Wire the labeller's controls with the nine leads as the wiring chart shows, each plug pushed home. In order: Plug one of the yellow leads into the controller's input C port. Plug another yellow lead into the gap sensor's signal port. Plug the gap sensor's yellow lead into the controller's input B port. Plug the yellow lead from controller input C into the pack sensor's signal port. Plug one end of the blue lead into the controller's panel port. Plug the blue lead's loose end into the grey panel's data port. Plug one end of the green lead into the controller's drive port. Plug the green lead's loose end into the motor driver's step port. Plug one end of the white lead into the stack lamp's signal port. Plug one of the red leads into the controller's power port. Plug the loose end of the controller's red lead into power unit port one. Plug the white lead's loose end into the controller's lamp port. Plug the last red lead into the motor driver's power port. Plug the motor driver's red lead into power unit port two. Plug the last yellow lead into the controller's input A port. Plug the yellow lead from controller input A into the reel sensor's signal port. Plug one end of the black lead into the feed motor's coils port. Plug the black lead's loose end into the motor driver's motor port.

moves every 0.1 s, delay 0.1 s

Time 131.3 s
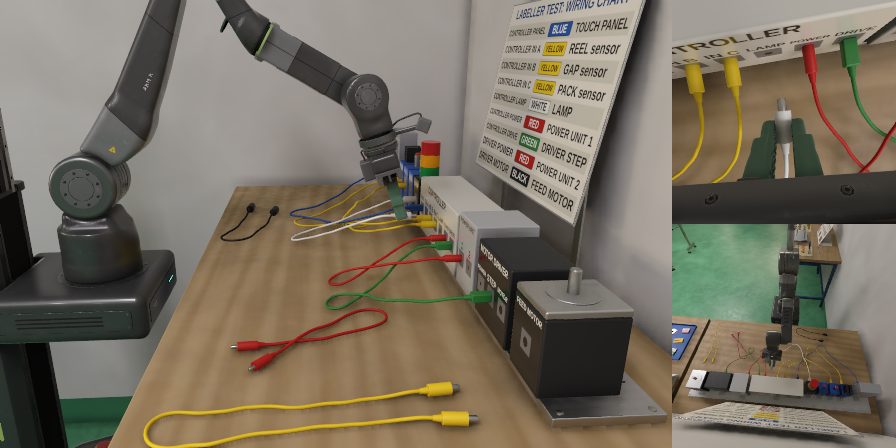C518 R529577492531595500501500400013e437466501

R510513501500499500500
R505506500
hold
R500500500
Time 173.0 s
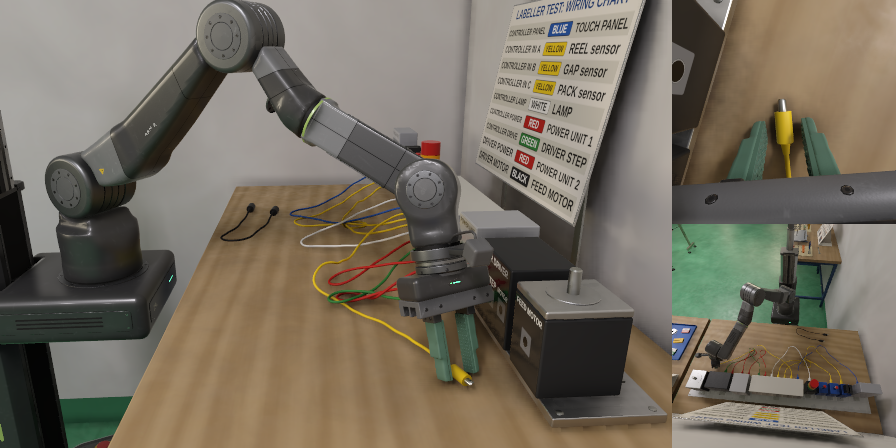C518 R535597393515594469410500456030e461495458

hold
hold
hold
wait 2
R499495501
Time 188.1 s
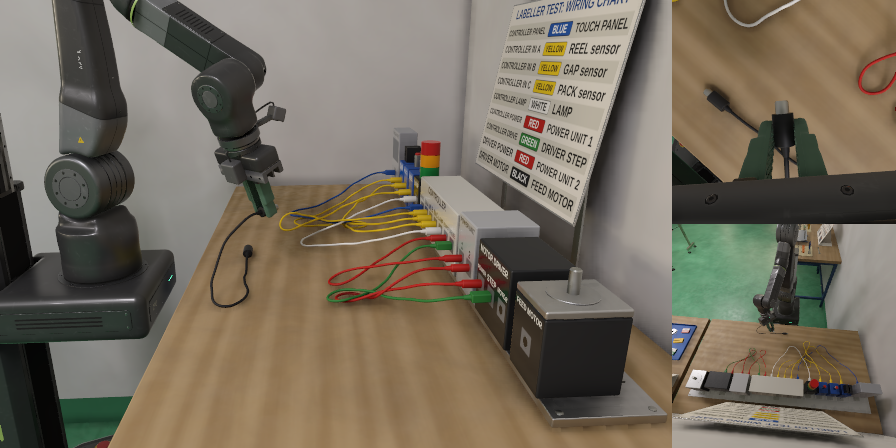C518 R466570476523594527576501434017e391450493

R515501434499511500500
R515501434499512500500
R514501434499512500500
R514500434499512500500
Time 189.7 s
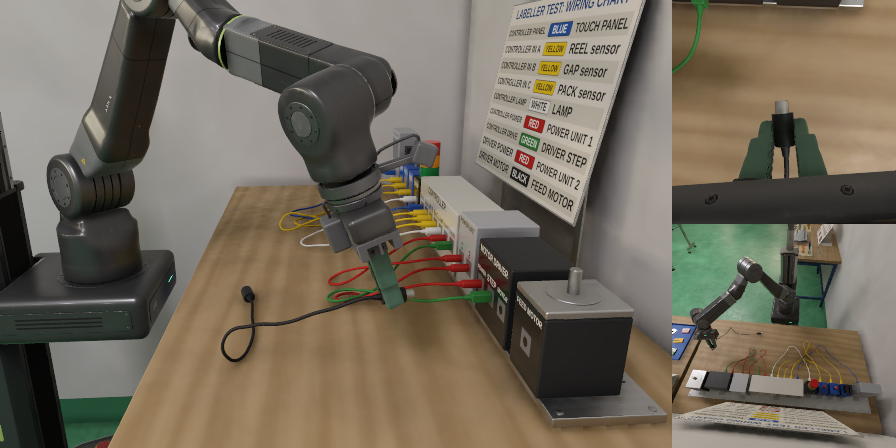C518 R516571391533594507518501402017e438476451

R552519493499508499500
R543523496500506499500
R531523498500504499500
R522520501
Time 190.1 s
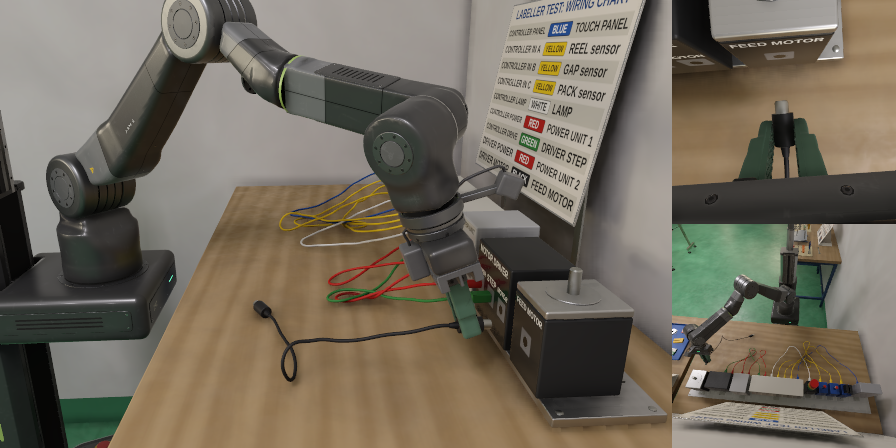C518 R537579388533594503507501400017e452491447

R513513502
R506506502
R502501501
hold
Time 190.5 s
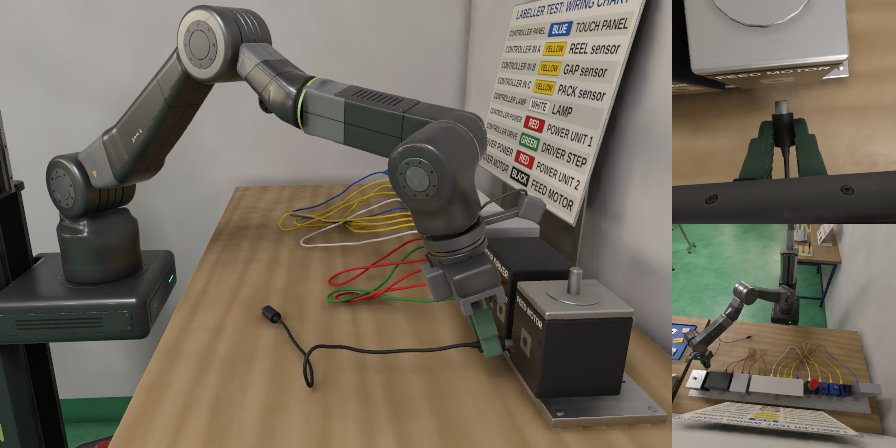C518 R542585388534594502506500400017e457498446

hold
hold
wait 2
R499499503
hold
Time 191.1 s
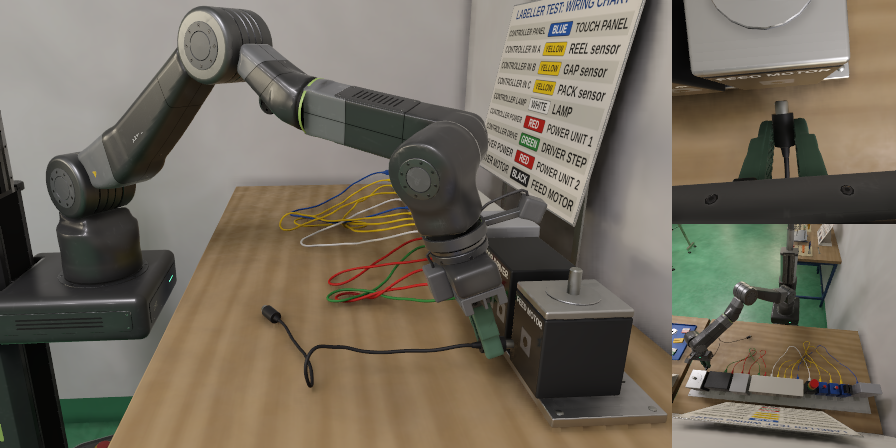C518 R542585388534594503506500400017e458498446

hold
hold
R502498501
R505497501
R507498501
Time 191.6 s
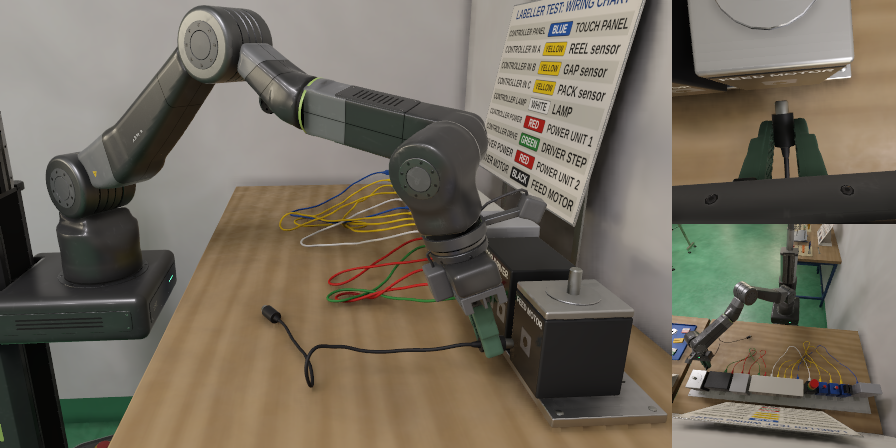C518 R543585388534594503506500400017e458498447

R508498501
R509499501
R508499501
R508499501
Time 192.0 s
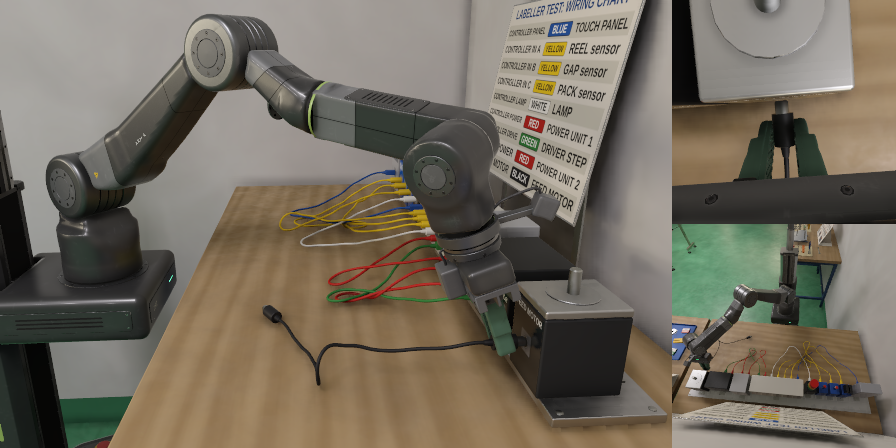C518 R546584389534594503506500400017e460501447

R510498501
R510498501
R510498501
R508498501
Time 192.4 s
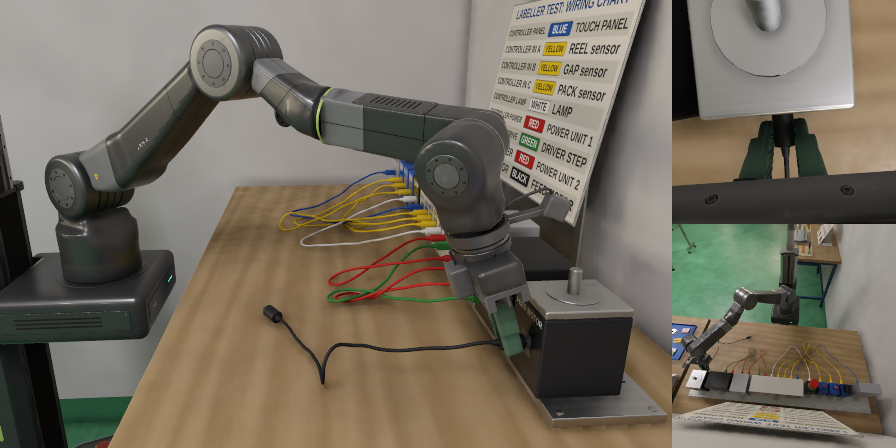C518 R548584389533595503506501400017e462504446

hold
hold
R502498500
R498498500
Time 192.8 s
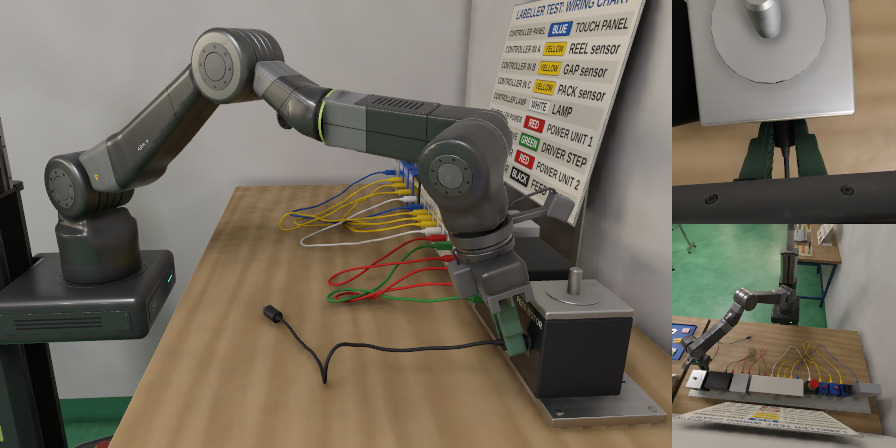C518 R549584389532595503506501400017e462505446

R497498501
hold
hold
R498498501500500500512
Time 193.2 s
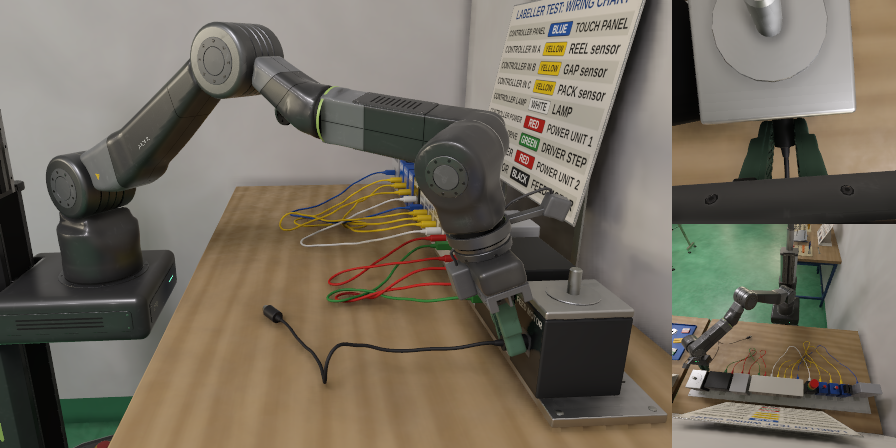C518 R549584389534594502506500400017e462503447

hold
hold
hold
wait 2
R499499501
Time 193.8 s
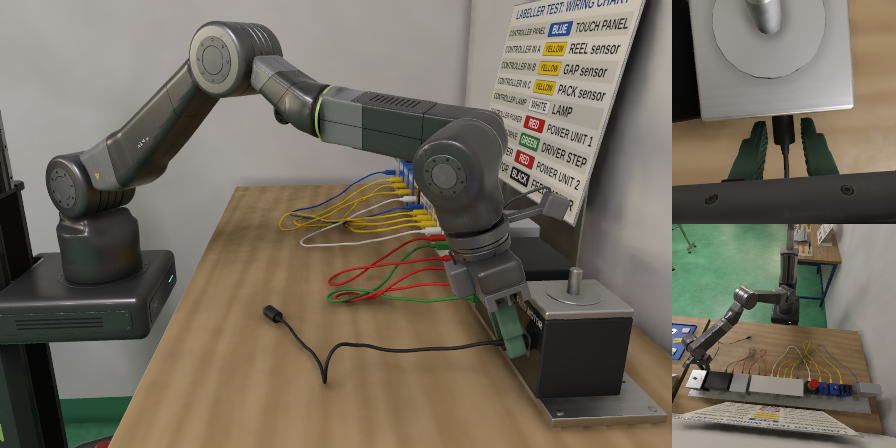C518 R549584389534594502506500400029e461503447

R498494501
R497488501
R493481503500497500500
R487477506500493500500
R478474512500486500500
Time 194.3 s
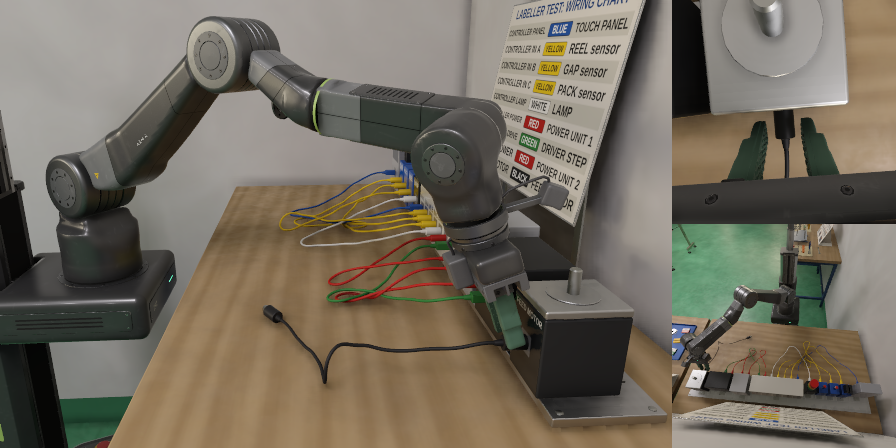C518 R547580389534594503507501400029e460501447

R469477518500479500505
R461483524500471500500
R455490529500465500500
R452495532500461500500
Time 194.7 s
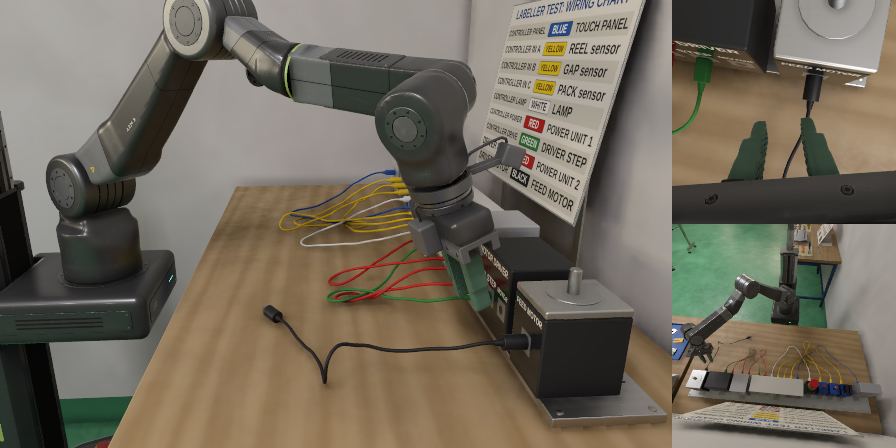C518 R535571396532594512536500407029e451489450

R450497532500460500500
R450499532500460500500
R450499531500461501500
R450500531500461501500
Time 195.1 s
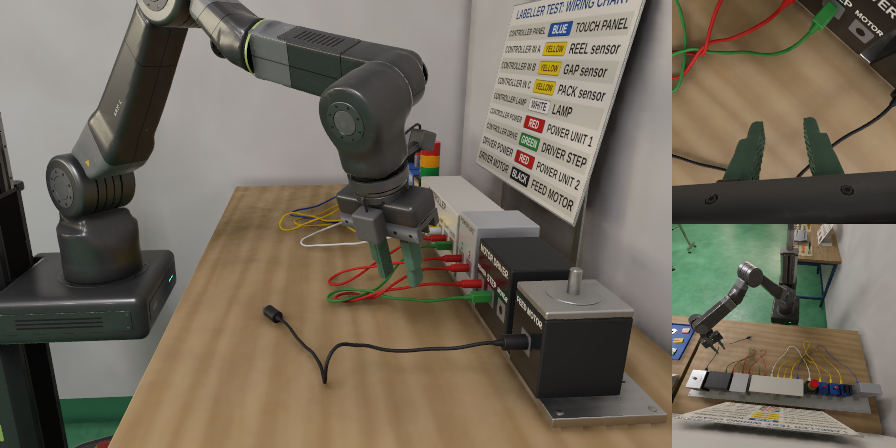C518 R515570408521594527581499441034e442478453

R451502530500461501500
R453508528501462501500
R457514524500463501500
R462521521500464500500
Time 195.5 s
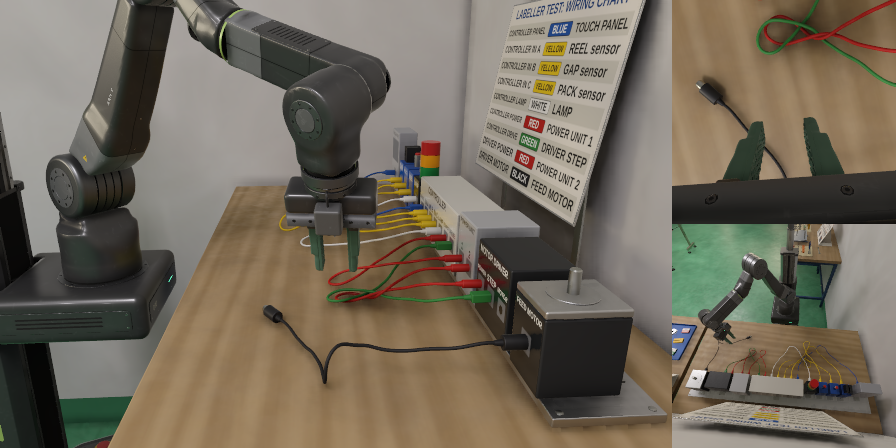C518 R494572420503594534600499494034e435471458

R466525519500466500500
R470526516500470501500
R476522513500475501500
R483516510500482500500
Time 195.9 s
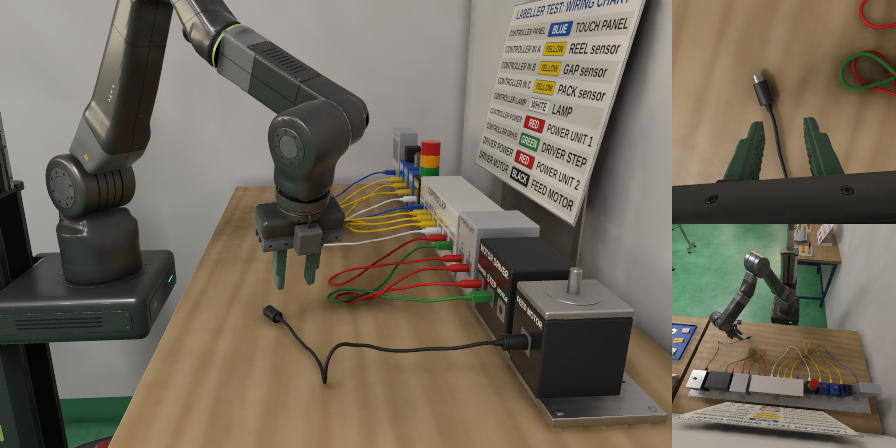C518 R480582428486594531591500542034e435470461

R489510506500489500500
R494504503500495500500
hold
R499499501
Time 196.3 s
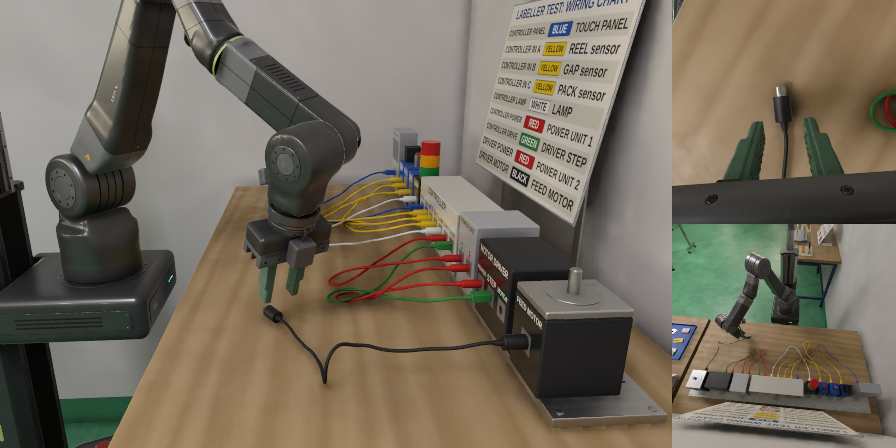C518 R475587430480594529582500558034e436470462

hold
R499500501
R498506503499500500500
R496513505499499500500
R495519507
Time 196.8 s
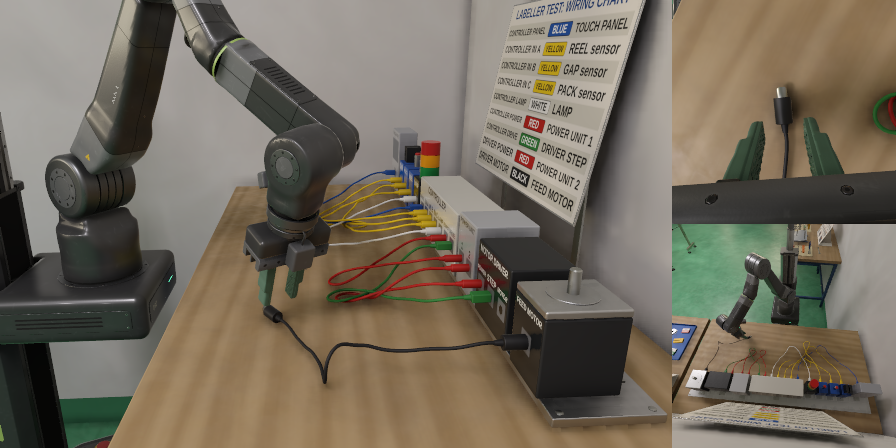C518 R474589431480594528581500558034e436471462

R494522508
R495517506
R496510504
R498504502
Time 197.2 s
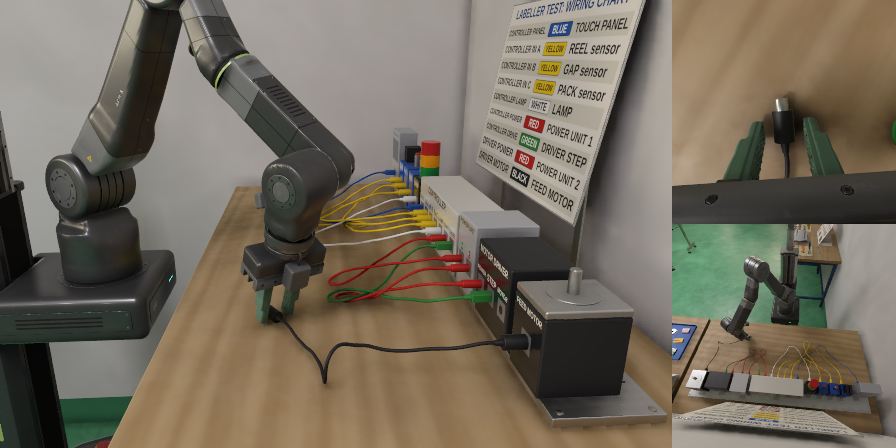C518 R473596433480594528581500559034e440473461

hold
hold
R499499501499499500466
hold
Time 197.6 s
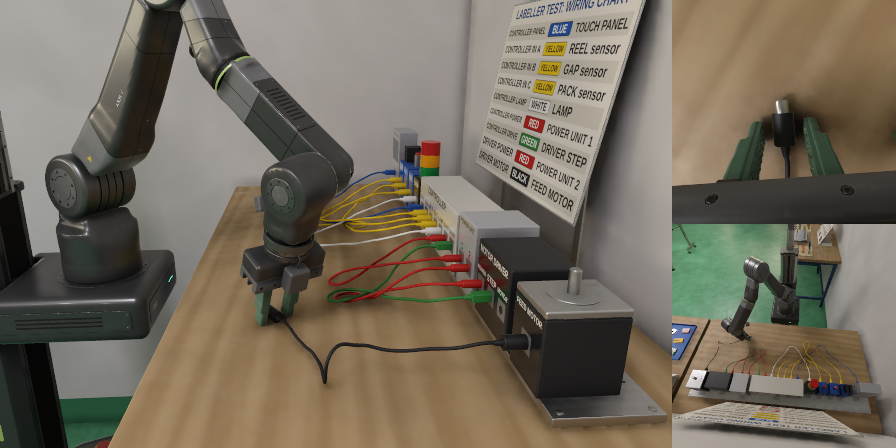C518 R472598433480594527581500559034e440473461

R499499501500500500500
hold
hold
hold
